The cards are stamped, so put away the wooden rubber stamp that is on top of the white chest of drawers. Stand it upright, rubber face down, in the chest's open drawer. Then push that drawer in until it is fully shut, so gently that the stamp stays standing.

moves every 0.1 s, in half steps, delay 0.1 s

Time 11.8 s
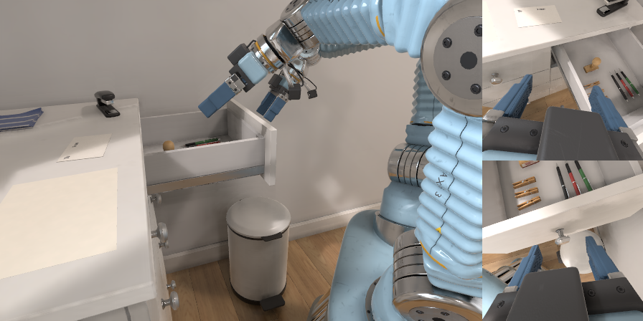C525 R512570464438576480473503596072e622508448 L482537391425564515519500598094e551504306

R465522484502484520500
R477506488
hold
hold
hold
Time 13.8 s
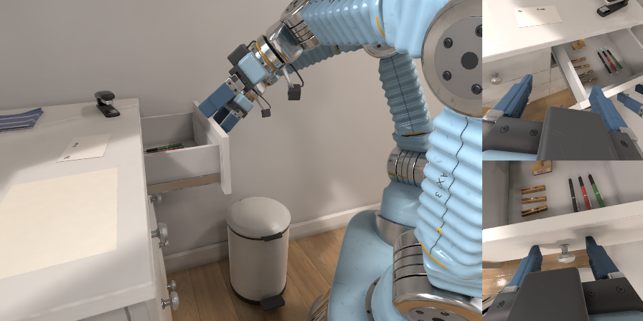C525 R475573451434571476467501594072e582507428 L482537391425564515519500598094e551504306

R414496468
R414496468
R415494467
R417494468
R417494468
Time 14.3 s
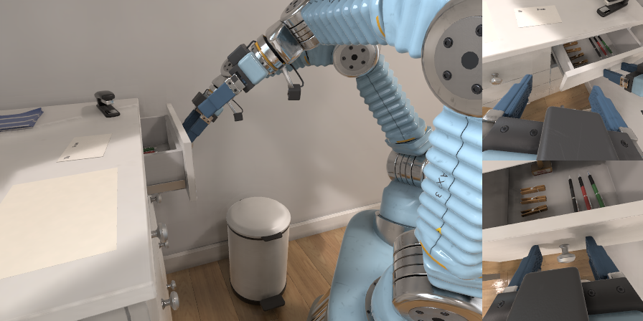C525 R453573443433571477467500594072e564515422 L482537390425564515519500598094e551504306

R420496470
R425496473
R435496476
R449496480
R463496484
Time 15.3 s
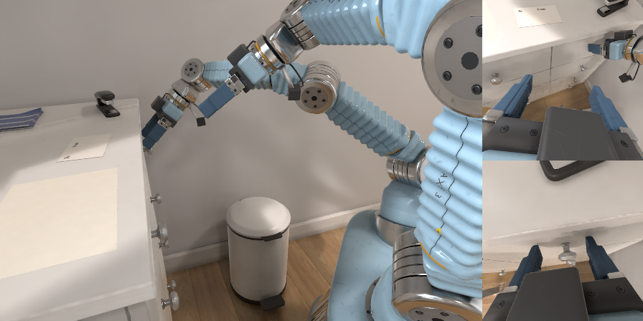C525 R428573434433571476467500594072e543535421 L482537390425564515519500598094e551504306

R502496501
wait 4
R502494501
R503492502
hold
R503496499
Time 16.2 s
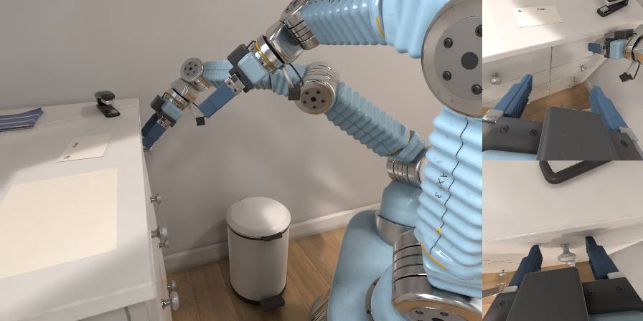C525 R429572435433570476467500594072e543536421 L482537390425564515519500598094e551504306

hold
hold
R517490506500500500522
R538482514e526468492
R565472521e547444491
R582466527e563432496
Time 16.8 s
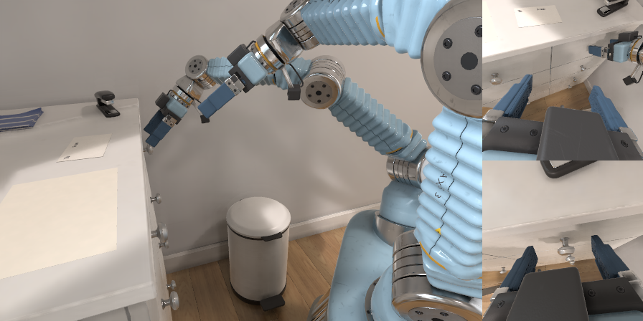C525 R435570437433570476467500594094e549529420 L482537390425564515519500598094e551504306

R592462533e572430504
R591462532e570440508
R571470525e554458507
R549480516
R524490510
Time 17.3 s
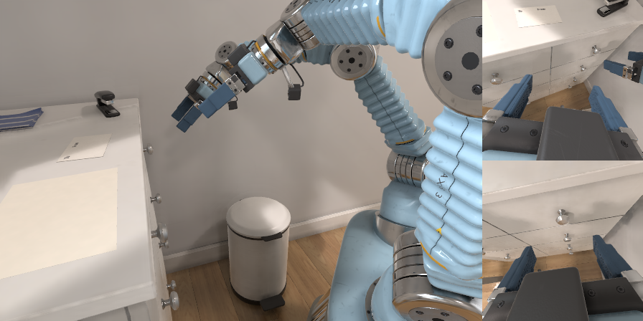C525 R453563443433570476467500594094e564515421 L482537390425564515519500598094e551504306

R511494505
hold
hold
hold
hold
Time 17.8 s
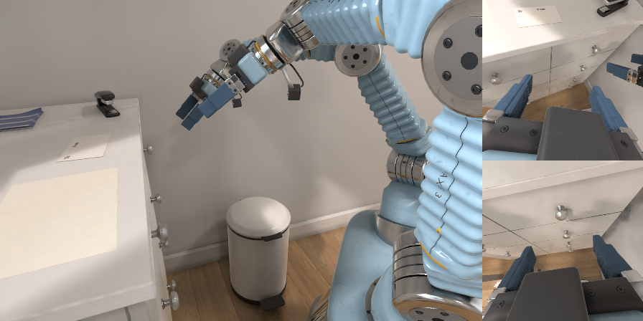C525 R455562444433570476467500594094e565515421 L482537390425564515519500598094e551504306

hold
hold
hold
hold
hold
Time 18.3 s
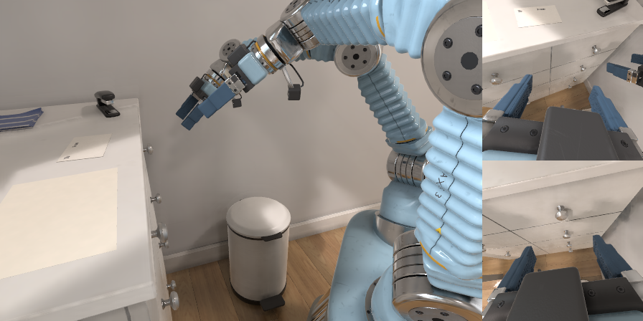C525 R455563444433570476467500594094e565515421 L482537390425564515519500598094e551504306

done
